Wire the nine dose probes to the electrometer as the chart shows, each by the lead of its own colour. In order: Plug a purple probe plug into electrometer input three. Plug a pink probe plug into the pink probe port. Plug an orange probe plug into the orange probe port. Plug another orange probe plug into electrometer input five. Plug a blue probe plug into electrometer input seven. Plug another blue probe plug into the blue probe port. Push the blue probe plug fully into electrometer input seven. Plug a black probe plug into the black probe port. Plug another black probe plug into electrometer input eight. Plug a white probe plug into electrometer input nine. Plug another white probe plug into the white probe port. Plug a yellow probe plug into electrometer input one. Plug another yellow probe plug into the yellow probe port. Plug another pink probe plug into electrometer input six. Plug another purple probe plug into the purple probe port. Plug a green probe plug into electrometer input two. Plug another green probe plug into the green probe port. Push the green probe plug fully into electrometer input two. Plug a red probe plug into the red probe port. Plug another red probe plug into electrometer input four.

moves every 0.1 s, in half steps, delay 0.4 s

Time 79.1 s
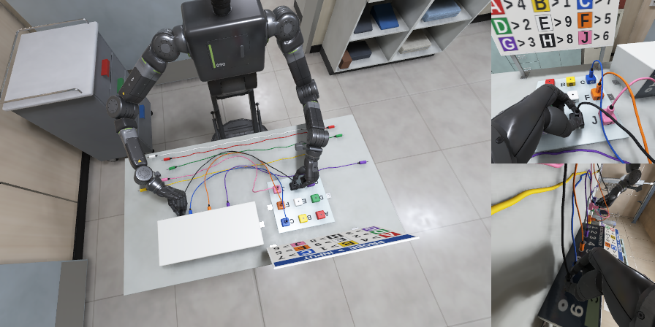C569 R418738287517555418598500520002t516534624i518557626m507545562r490543556l478541551e360689388 L544735319450584479463501593000t517463623i519440625m507455563r490457556l479458551e564717427

hold
R502498488
hold
hold
R502498482t502531486i505470484m500500501 L498514498t503472487i503531484
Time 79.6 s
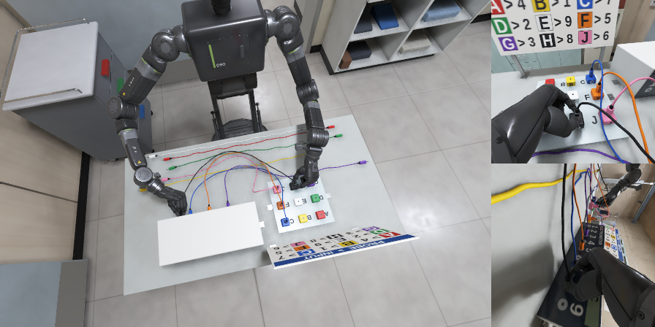C569 R418738286517555418598500520002t517534624i518557625m507545562r490543556l478541551e361689387 L544735319450584479463501593000t517463623i519440625m507455563r490457556l479458551e564717427

R503496478t503538479i506463477 L500520498t504466482i504536479
R504496472t503539479i507462477 L500526500t504465481i505537478
R505494466 L500534500i507536479
R503494466t503538479i508462476 L500534500
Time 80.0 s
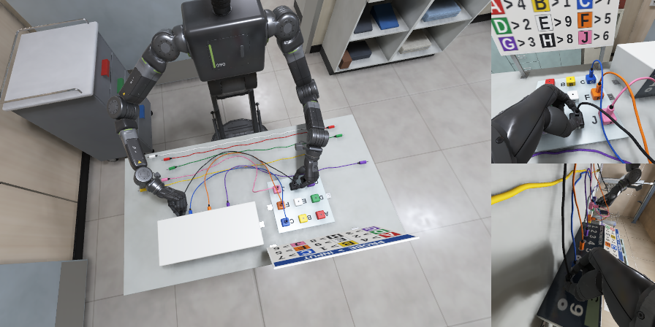C569 R418738286517555418598500520002t516534624i518557626m507545562r490543556l478541551e361689387 L544735319450584479463501593000t517463623i519440625m507455563r490457556l479458551e564717427

R503496464 L500536500
R505496468 L500540502
R505496466 L500542502
hold
